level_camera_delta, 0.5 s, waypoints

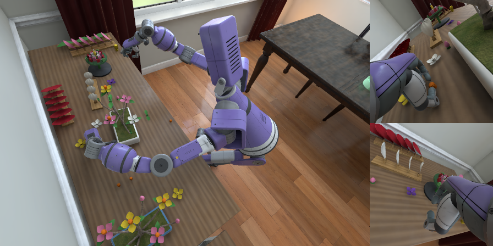R -255 766 978, -5 100 0, -100 -5 -5, 9, tips 17 30 106, 17 65 108, 6 43 74, -10 40 66. L -365 919 478, -12 97 19, 53 22 -82, 9, tips 17 -30 106, 18 -65 108, 6 -44 74, -10 -40 66. Base. Camera 923, 9 83 56, 99 -11 0

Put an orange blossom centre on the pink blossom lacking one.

R500500500500500500499t500500500i500500500m500500500r500500499 L500502500500500500495t500497500i500505500m500500500r500500500 B500500500
